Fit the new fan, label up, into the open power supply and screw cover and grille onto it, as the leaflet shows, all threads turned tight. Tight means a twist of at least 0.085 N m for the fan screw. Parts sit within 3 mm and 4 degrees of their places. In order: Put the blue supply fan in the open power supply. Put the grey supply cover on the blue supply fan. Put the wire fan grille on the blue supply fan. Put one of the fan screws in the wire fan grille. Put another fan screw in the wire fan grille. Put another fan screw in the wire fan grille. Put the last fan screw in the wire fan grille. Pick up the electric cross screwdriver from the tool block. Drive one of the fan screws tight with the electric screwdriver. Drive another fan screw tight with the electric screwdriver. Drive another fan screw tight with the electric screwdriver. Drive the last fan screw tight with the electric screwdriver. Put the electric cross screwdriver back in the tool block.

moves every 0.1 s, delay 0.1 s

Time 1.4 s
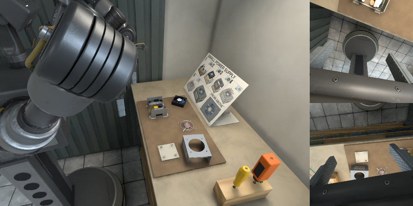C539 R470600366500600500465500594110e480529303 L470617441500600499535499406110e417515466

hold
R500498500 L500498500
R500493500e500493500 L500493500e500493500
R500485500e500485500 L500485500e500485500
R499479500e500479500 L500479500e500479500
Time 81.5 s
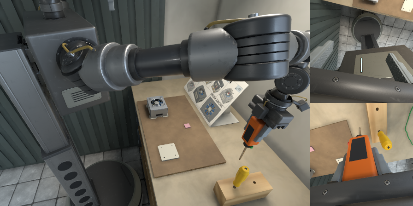C539 R582616349484599496522500402042e543533321 L456537446499600500521500402110e396468485

R467498547e501495507
R467499547e503497511
R467500546e504497515
R467499545e505498519
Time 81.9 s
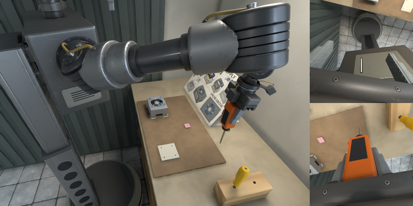C539 R568615368484599496522500402042e543530324 L456537446499600500521500402110e396468485

R467499546e505497523
R467499547e506498528
R467499547e505496530
R467499546
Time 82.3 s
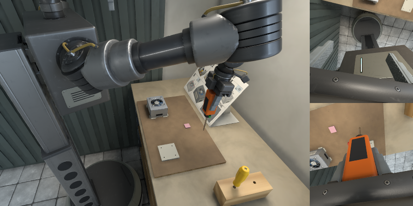C539 R555615387484599496522500402042e545529333 L456537446499600500521500402110e396468485

R467500546
R467500546
R467500547
R467499547
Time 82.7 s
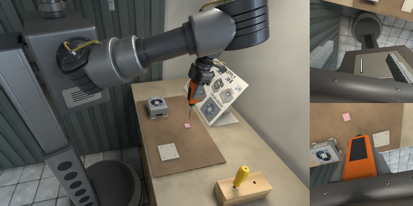C539 R541615406484599496522500402042e547528348 L456537446499600500521500402110e396468485

R467499546e496497546
R467499545
R468499545
R469499543
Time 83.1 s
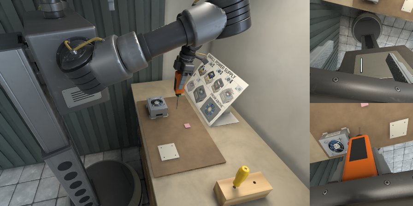C539 R527616425483599496522500402042e545527366 L456537446499600500521500402110e396468485

R472498539
R476499533
R482499526
R487499518
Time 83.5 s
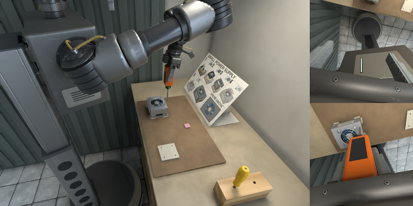C539 R516616440483599496522500402042e541528384 L456537446499600500521500402110e396468485

R493498509
hold
hold
hold
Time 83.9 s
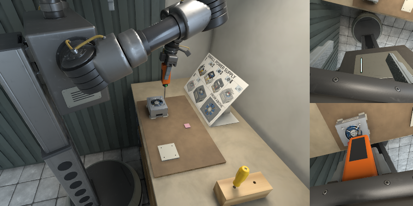C539 R514615444483599497522500402042e539529389 L456537446499600500521500402110e396468485

R500506499e500501501
R500513499e501506502
R499515499e501509504
R500513499
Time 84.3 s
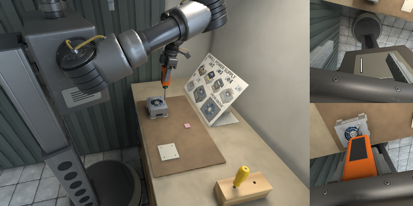C539 R514619444483599496522500402042e540530389 L456537446499600500521500402110e396468485

R500509500
R500507500
R500505500
R500505500
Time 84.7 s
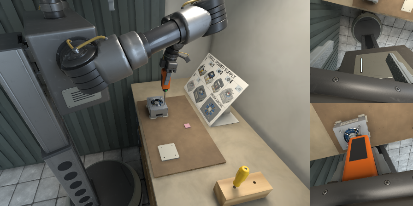C539 R514623443483599497522500402042e540533390 L456537446499600500521500402110e396468485

R500505500
R500505500
R500506499
R500507499
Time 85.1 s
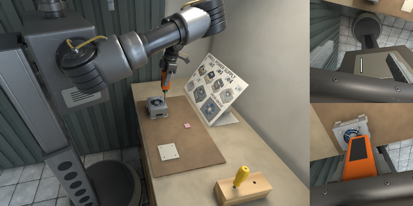C539 R514625444483599497522500402042e540534390 L456537446500600500521500402110e396468485

hold
hold
R500507500
R500508500
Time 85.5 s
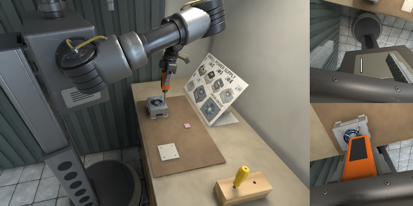C539 R514625443483599497522500402042e541534390 L455537446500600500521500402110e396468485

hold
hold
hold
hold
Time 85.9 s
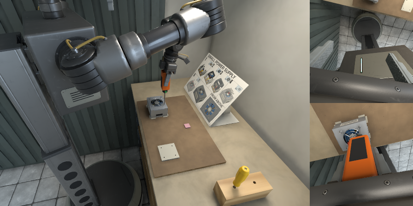C539 R513625444484599496522500402042e540535390 L455537446500600500521500402110e396468485

R501507499
R500507499
R500507499
R500507500
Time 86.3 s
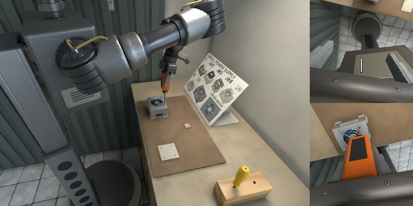C539 R514625443484599497522500402042e541535390 L455537446500600500521500402110e396468485

hold
hold
R500507499
hold
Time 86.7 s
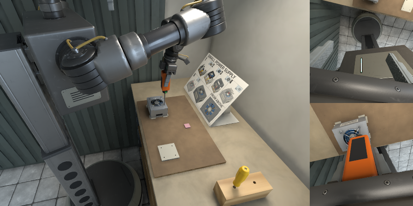C539 R514626444483599496522500402042e541535390 L456537446500600500521500402110e396468485

hold
R501507500
hold
hold
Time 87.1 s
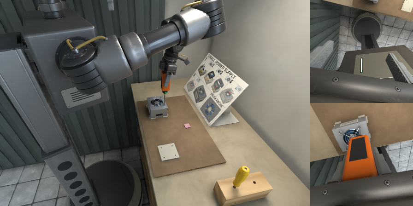C539 R514626444483599496522500403042e541535390 L455537446500600500521500402110e396468485

hold
hold
hold
hold
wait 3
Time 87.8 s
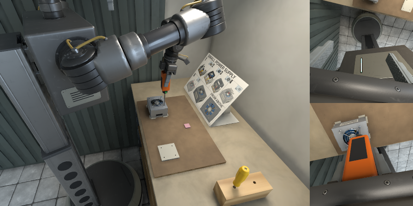C539 R514626444483599496523500403042e540535391 L455537446500600500521500402110e396468485

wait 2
R500503499
R500500499500501500500
R500499499500495500500
R500499499500489500500
R500497499500491500500
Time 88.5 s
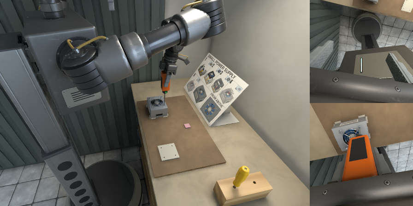C539 R514626443483599496526500403042e540535391 L456537446499600500521500402110e396468485

R500494500
R500490500
R499487500
R493488504500501500500
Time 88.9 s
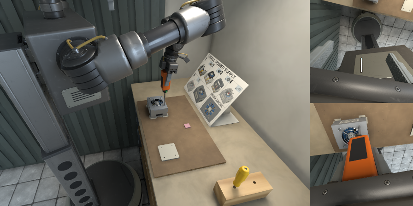C539 R514624443484599495533500406042e540533391 L456537446499600500521500402110e396468485

R485492509500502500500
R475495516500504500500
R467498520500505500500e487500524
R465499522500505500500e485501526
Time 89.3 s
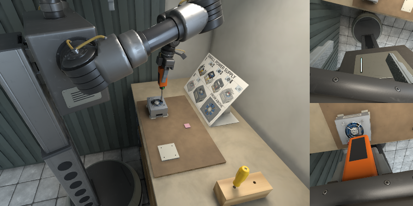C539 R508621447484599495530501405042e537532395 L456537446499600500521500402110e396468485

R467499521500505500500e485502525
R474499516500504500500e488503520
R481499511500503500500e491501514
R491499505e495500507
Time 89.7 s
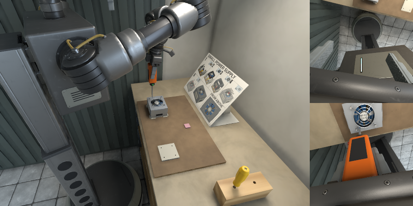C539 R494621455484599496523500403042e531532405 L456537446500600500521500402110e396468485

R497499502e499501502
Re500500500
hold
hold
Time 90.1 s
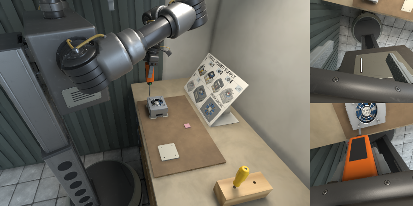C539 R492621457483599496522500402042e530533407 L456537446499600500521500402110e396468485

R500501501
R500503501
R500505501
R500505500
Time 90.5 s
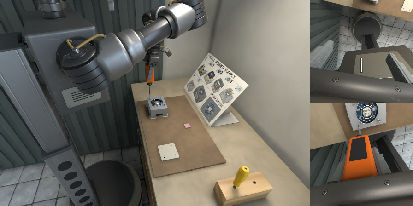C539 R492622457483599496522500402042e530533407 L456537446499600500521500402110e396468485

R500505500
R500505500
R500506500
R500506500
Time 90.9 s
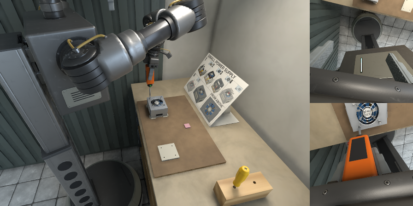C539 R492624457483598496522500402042e530535408 L456537446499600500521500402110e396468485

R500506499
R500507500
R501508500
hold
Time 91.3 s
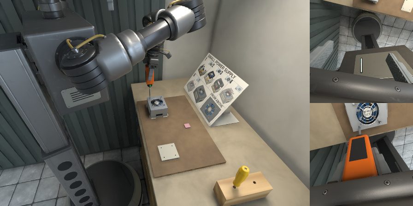C539 R492624457484599496522500402042e530536408 L455537446500600500521500402110e396468485

hold
R500508500
hold
hold
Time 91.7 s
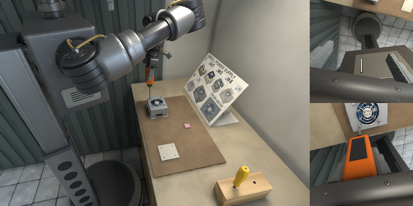C539 R492625457484599496522500402042e530536408 L455537446500600500521500402110e396468485

R501508500
hold
hold
R500507499
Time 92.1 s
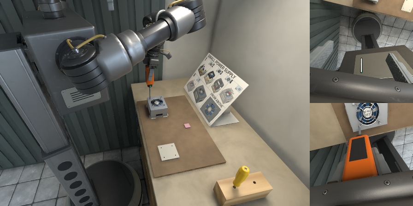C539 R492625457483599496522500402042e530536408 L455537446500600500521500402110e396468485

R500507500
R500507500
R500507500
hold
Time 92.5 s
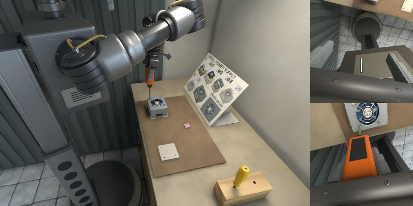C539 R492625457484599496522500402042e530536408 L456537446500600500521500402110e396468485

R500507500
hold
hold
R500507500
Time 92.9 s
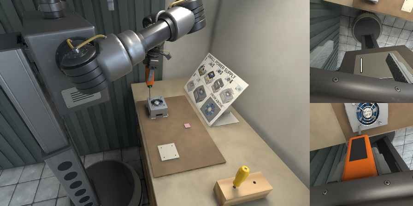C539 R492626457484599496522500402042e530537408 L456537446500600500521500402110e396468485

hold
hold
hold
hold
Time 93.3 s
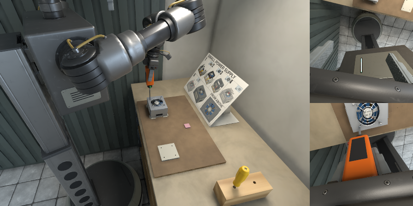C539 R492626457484599496523500403042e530537408 L455537446500600500521500402110e396468485

hold
hold
hold
hold
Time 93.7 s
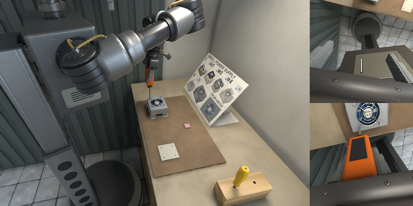C539 R492626457484599496524500403042e530537408 L456537446500600500521500402110e396468485

hold
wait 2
R501503500
R501500499
R501499499500496501500
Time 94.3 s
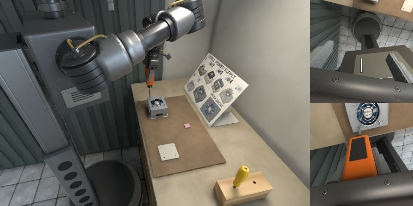C539 R492626457484599496524500403042e530537408 L456537446500600500521500402110e396468485

R500498499500490500500
R500496499500491500500
R499494499
R500490500
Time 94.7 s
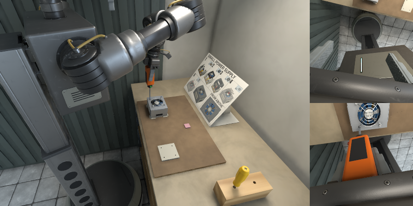C539 R492625457484598494533500406042e529536409 L456537446499600500521500402110e396468485

R501488500
R505488501500501500500
R510491502500502500500
R519495505500504500500
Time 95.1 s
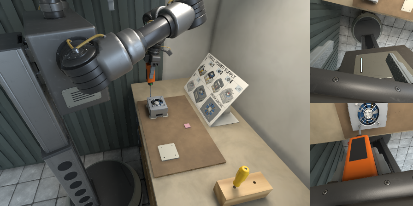C539 R494621457484598494532500405042e529533408 L456537446499600500521500402110e396468485

R527498507500506500500e503497495
R529500507500506500500e503498495
R527499506500505499500e502499496
R521499505500504499500e502500497
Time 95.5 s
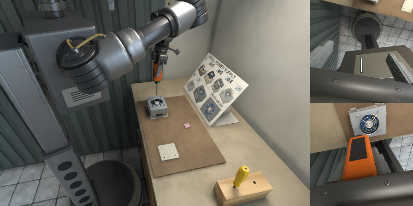C539 R504621460483598496525500403042e530532406 L456537446499600500521500402110e396467485

R515499503500503500500e501500499
R508499501
hold
R500499500
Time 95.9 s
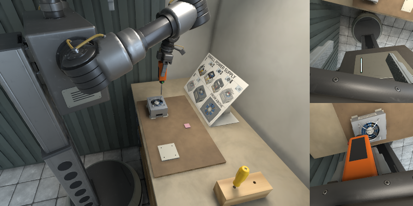C539 R510621461483598496522500402042e531532405 L456537446499600500521500402110e396468485

hold
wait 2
R499501500
R499504499
R500505499
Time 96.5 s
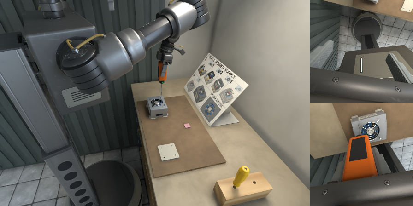C539 R509621461483598496522500402042e531532405 L456537446499600500521500402110e396468485

R500505500
R500505500
R500505500
R500505500
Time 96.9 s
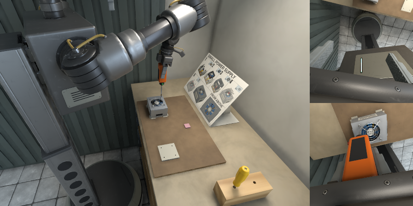C539 R510624461483598496522500402042e531534406 L456537446499600500521500402110e396468485

R499505499
R499506499
R500507500
R500508500
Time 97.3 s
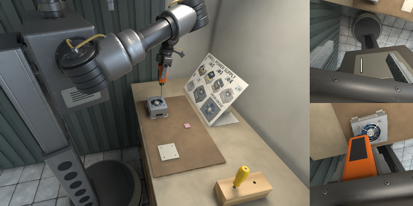C539 R509624461484599497522500402042e531535406 L455537446500600500521500402110e396468485

hold
hold
hold
R500508500
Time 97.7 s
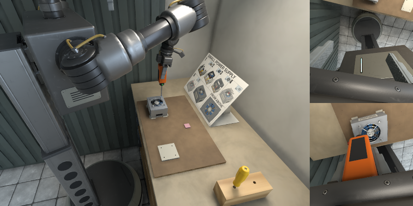C539 R509625461484599496522500402042e531535406 L455537446500600500521500402110e396468485

hold
hold
R500508499
hold
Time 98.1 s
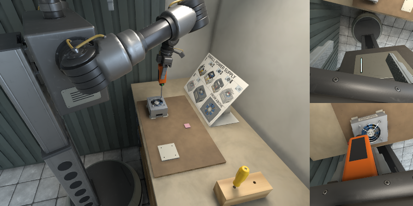C539 R509625461484599496522500402042e531535406 L455537446500600500521500402110e396468485

hold
R500507500
R500507500
hold
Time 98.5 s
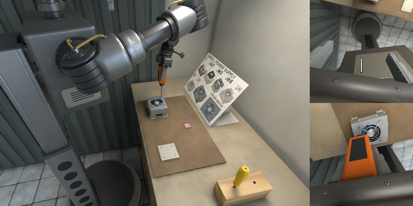C539 R510625461483599496522500402042e532536406 L456537446500600500521500402110e396468485

R499507500
hold
R500507499
R500507499
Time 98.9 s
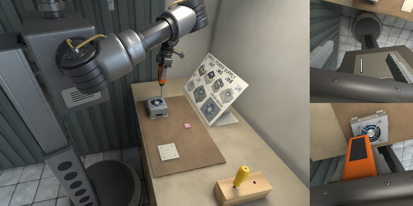C539 R509626461484599496522500402042e531536406 L456537446500600500521500402110e396468485

hold
R500507500
hold
R500506500500501500500
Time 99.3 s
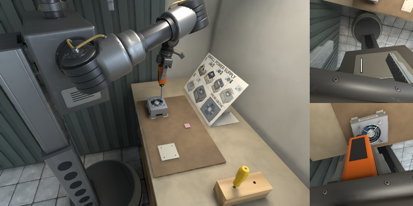C539 R509626461483599496523500403042e532536406 L456537446500600500521500402110e396468485

hold
hold
hold
R500506500
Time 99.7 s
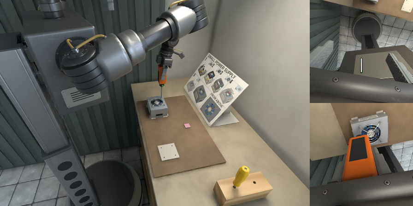C539 R509626461484599496524500403042e531536406 L456537446500600500521500402110e396468485

hold
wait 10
R500503500
R500500500500500501500
R500499500500495501500
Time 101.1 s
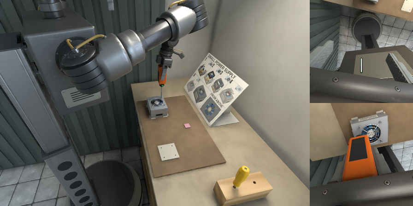C539 R509626461484599496523500403042e531536406 L456537446500600500521500402110e396468485

R500498499500490501500
R499496499500491500500
R499493499
R499490500
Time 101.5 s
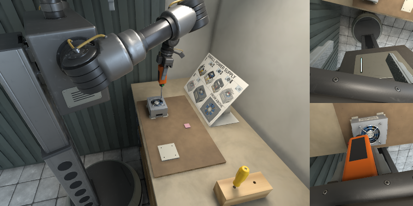C539 R510626461484598494532500405042e531535407 L456537446499600500521500402110e396468485

R499488499
R496489493500501500500
R491492486500502500500
R485495475500504500500
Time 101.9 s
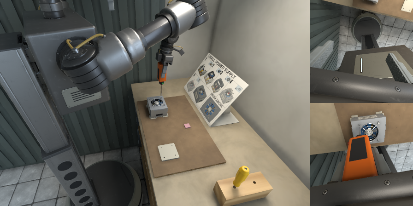C539 R509622460484599494533500405042e531532406 L456537446499600500521500402110e396468485

R479497468500505500500e514498477
R478499465500506500500e513498477
R479499467500505501500e511500480
R483499474500504501500e508501485
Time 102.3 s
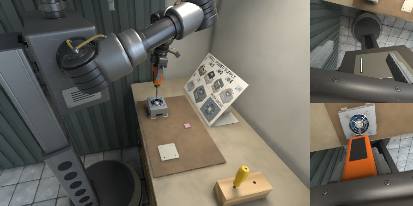C539 R501621448484599496526500403042e536531397 L456537446499600500521500402110e396468485

R488499482499503501500e504499491
R493500490e502500496
hold
R499499500500500500500
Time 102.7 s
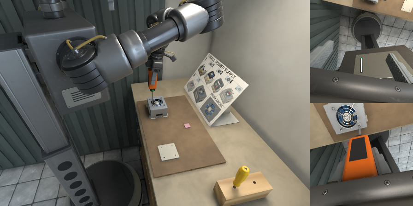C539 R496621440483598496522500402042e538531392 L456537446499600500521500402110e396468485

hold
R500499500
R500501500
R500504501
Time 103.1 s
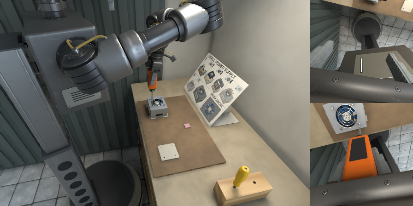C539 R496621440483598496522500402042e538532392 L456537446499600500521500402110e396468485

R500505501
R500505500
R500505500
R500505500
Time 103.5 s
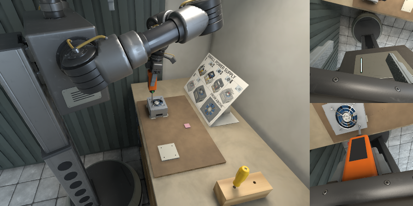C539 R496623440483598496522500402042e539533393 L456537446499600500521500402110e396468485

R500505500
R499505500
R499506500
R500507500
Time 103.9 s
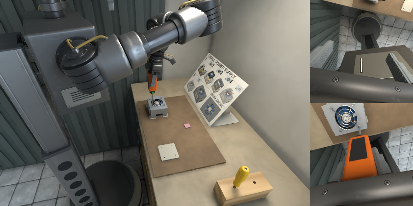C539 R496624440484599496522500402042e539534394 L456537446500600500521500402110e396468485

hold
R500508500
hold
hold
